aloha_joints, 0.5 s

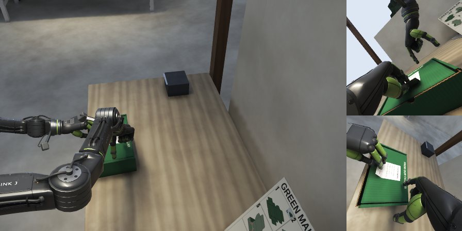R joints 82 31 -93 78 78 -57 14, 578 -117 130, -15 -13 -98, 79 58 -19, 56, tips 15 0 124, 27 102 125, 6 40 64, -10 38 59, -21 38 55. L joints 26 26 -52 101 -20 -31 57, 553 22 103, 60 -28 -75, -68 32 -66, 0, tips 15 -39 123, 24 -50 125, 6 -51 125, -10 -43 56, -22 -42 51. Torso joints 446. Base. Camera 233 -843 989, 48 57 -67, 77 -64 1
[0.449, 0.457, -0.906, 1.758, -0.342, -0.549, 0.996, 0.00, 0.015, -0.039, 0.123, 0.024, -0.050, 0.125, 0.006, -0.051, 0.125, -0.010, -0.043, 0.056, -0.022, -0.042, 0.051, 1.436, 0.541, -1.622, 1.362, 1.360, -0.989, 0.239, 0.59, 0.015, 0.000, 0.124, 0.027, 0.102, 0.125, 0.006, 0.040, 0.064, -0.010, 0.038, 0.059, -0.021, 0.038, 0.055, 0.446, 0.000, 0.000, 0.000]

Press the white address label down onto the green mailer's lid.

[0.449, 0.457, -0.907, 1.757, -0.342, -0.549, 0.996, 0.00, 0.015, -0.048, 0.120, 0.023, -0.046, 0.123, 0.005, -0.046, 0.123, -0.010, -0.042, 0.056, -0.021, -0.041, 0.052, 1.420, 0.407, -1.615, 1.265, 1.328, -0.994, 0.283, 0.59, 0.015, -0.001, 0.125, 0.027, 0.102, 0.125, 0.006, 0.039, 0.064, -0.010, 0.038, 0.058, -0.020, 0.038, 0.056, 0.446, 0.000, 0.000, 0.000]
